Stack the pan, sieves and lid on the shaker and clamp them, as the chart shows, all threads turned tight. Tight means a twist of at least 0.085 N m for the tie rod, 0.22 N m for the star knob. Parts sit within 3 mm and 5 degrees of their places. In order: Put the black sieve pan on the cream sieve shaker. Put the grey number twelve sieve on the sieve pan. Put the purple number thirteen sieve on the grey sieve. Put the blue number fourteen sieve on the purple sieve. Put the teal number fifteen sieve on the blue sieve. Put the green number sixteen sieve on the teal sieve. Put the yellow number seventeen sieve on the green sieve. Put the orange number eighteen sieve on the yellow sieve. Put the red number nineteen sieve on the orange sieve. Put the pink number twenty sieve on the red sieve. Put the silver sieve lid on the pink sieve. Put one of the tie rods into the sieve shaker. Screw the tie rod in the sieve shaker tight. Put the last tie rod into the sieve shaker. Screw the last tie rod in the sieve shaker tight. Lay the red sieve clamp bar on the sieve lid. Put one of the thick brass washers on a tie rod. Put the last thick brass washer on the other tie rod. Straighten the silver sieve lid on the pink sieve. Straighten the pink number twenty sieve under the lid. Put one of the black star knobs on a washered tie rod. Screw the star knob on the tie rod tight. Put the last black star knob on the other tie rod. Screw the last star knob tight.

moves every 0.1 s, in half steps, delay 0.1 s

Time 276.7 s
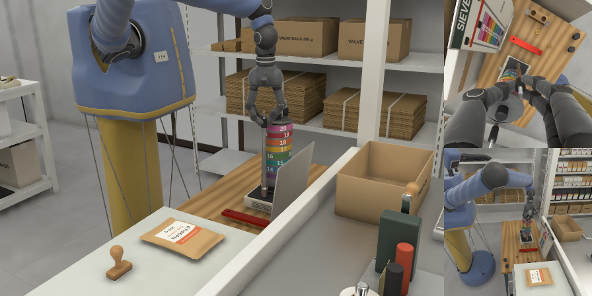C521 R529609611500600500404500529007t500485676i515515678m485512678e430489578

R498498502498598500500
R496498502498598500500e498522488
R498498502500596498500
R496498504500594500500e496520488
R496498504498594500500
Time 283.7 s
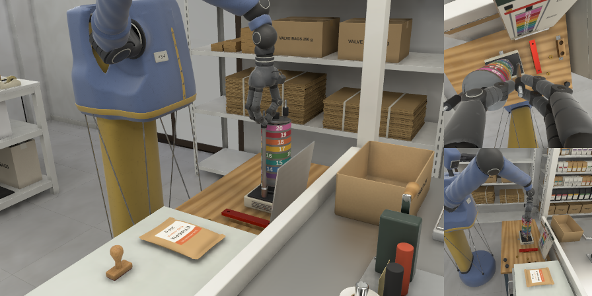C521 R528609612500600500414500450007t500484676i515515677m485513677e431475587

R498496500500598500500e498528482
R498498500498598500500i500486494
R498496502498600500500i500487495e500524484
R496496500498598500500
R496496500498596500500e498524484
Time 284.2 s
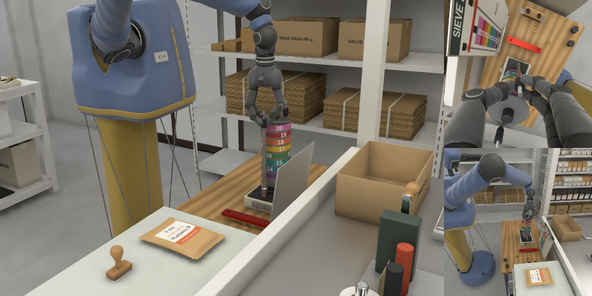C521 R528609611500600500408500540007t500484676i515514677m485512677e430482583

R496496502498596500500
R496496502500596500500e498524486
R494496502500596500500
R494496504498594500500e498522486
R494498504498594500500
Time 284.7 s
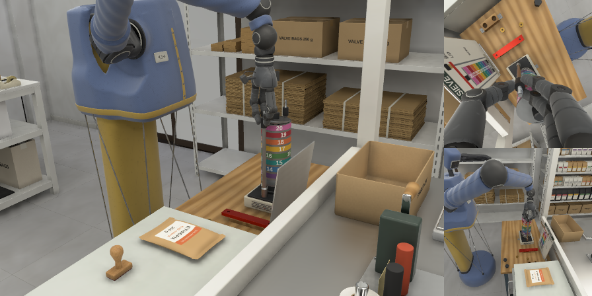C521 R528609611500600500475500597007t500484676i515514677m485512677e429488579

R494496506498594500500e500522488
R494496506500594500500
R496498506500594500500e500520490
R496496506500594500500
R496496508498594500500e502520492
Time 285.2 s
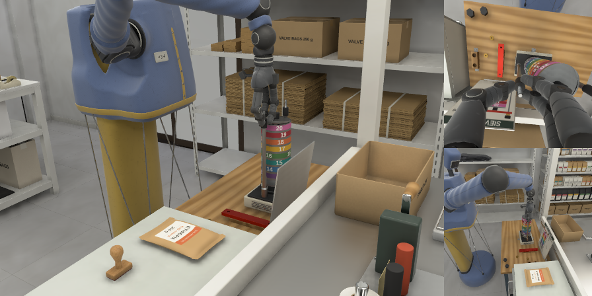C521 R527609611500600500559500580007t500484676i515514677m485512677e428493576

R496496508498596500500e502518492
R498496508498594500500e502518492
R498498508500594500500e502520492
R498496508500594500500e502520492
R500496508500596500500e502520492
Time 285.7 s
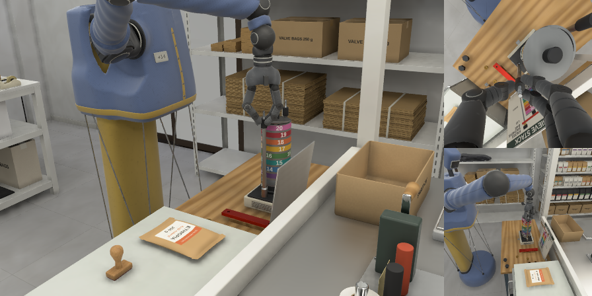C521 R527609611500600500600500503007t500484676i515514677m485512677e428497574

R500498508498596500500e504520492
R500496508498588500500t500513495i500489496m500492497e504516494
R500496506500560500500t500504499i500496499m500497499e500504498
R500498504500532500500t500499500i500501500m500501500e502494504
Rt500498500i500502500m500502500
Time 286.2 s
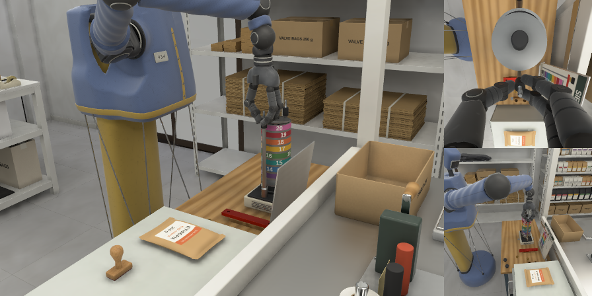C521 R527609612500600500577500436008t500483676i515515678m485513677e428500572

R500498504t500497500i500503500m500503500
R500498504500500500500t500496500i500504500m500504500
Rt500494500i500507500m500509500
Ri500508500m500510500
Ri500505500m500508500
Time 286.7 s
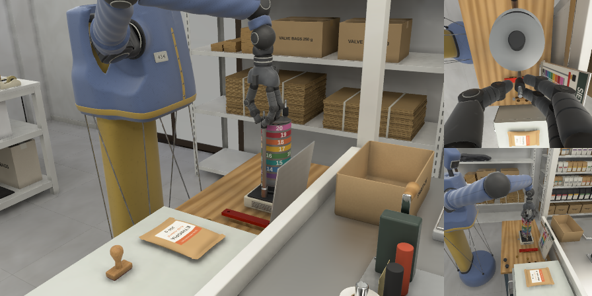C521 R527609612500600500575500434020t500478676i515521678m485519677e429499573

R498496504500494500500i500501500m500503501
R498496502500460500500m500500501
R498498500500424500500e498490504
R498498500500408500500
R500496502500406500500e500486506
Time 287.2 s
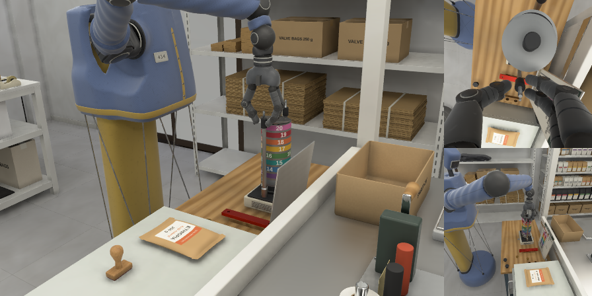C521 R527609612500600500594500467026t500476676i515523678m485524678e428498574

R500496502500406500500
R500496502500404500500e498486506
R500498502500404502500
R500498502500404502500i500501501e504486508
R502498502500406500500i500502501
